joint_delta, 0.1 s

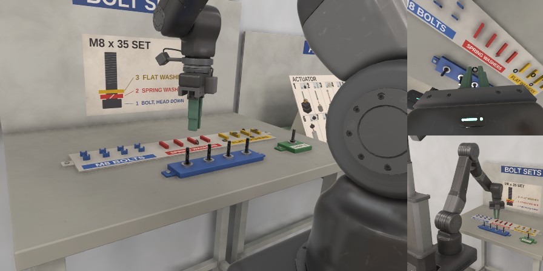R joints -3 36 95 0 49 142, 518 -44 938, 0 0 -100, 65 -76 0, 14. Torso joints 476. Base. Camera -58 319 1116, 79 -54 -29, -55 -84 6

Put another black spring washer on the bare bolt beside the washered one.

R494452573500479506486 B500500500
